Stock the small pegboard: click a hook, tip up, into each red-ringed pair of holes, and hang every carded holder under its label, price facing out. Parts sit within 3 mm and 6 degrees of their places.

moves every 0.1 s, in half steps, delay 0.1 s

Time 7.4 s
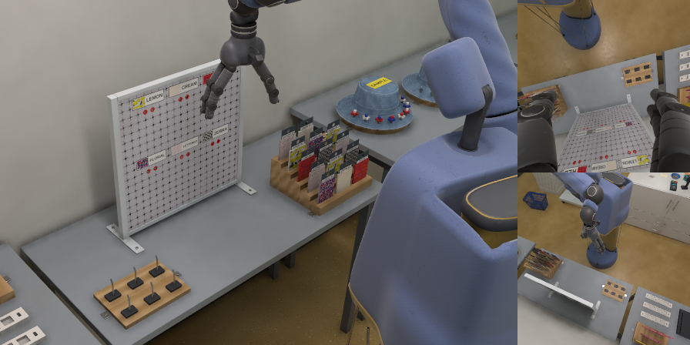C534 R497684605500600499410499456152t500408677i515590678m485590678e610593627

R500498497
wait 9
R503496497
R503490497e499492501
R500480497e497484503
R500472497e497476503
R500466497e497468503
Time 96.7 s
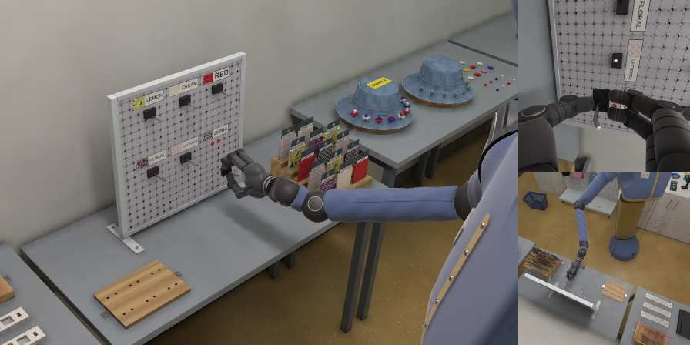C534 R491776677431512572492401509020t500474660i515516661m485516660e653739584

R494486579514502514500e445508505
R475492564e435508507
R466494547
R472494529
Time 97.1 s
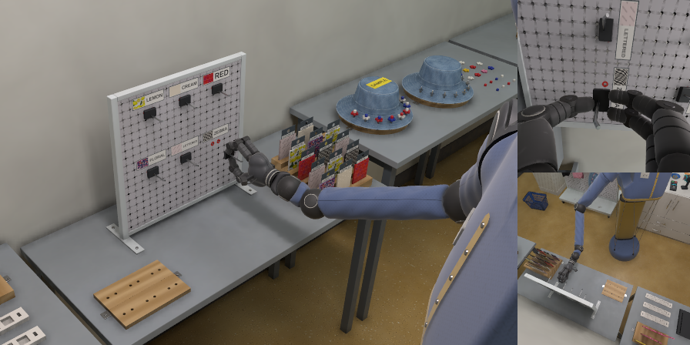C534 R488774693431500572500400500020t500474660i515516661m485516660e642740586

R485494516
R495494506
R500496500
hold
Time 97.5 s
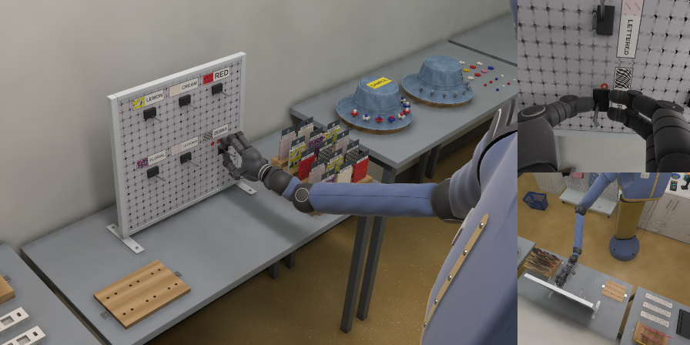C534 R485773697431500573500400500020t500474660i515516661m485516660e638740586

hold
hold
R493496505t500506496m500497499
R487496513t500509495i500494497m500495498
R484496518500500497500t500511494i500492496m500493497
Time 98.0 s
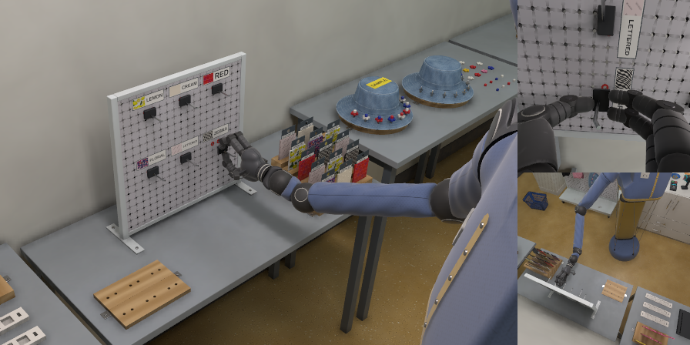C534 R484774698431500573500400500020t500474659i515517661m485517661e636740587

R482496519498500496500
R484494518
R486494514
R484496513
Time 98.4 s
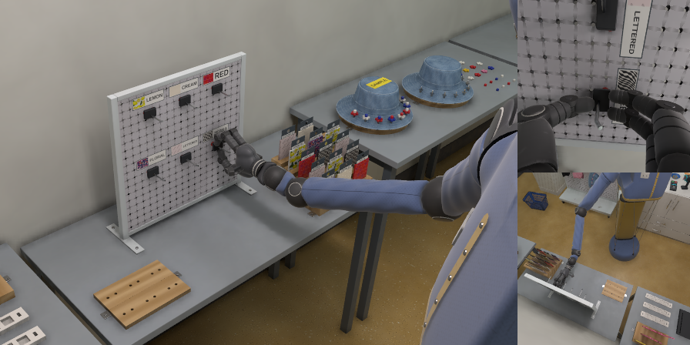C534 R480774703431502573498400501020t500474659i515517661m485517661e631740588

R482494516
R479494519
R478496521
R480496522
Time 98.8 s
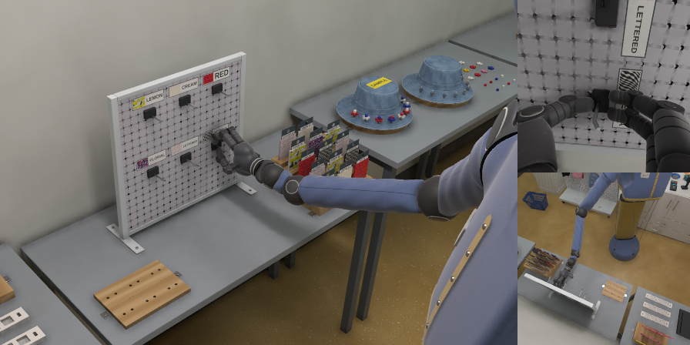C534 R479774704431502573498400501021t500474658i515517659m485517659e629740588

hold
R485496516
R490496510
R496496502
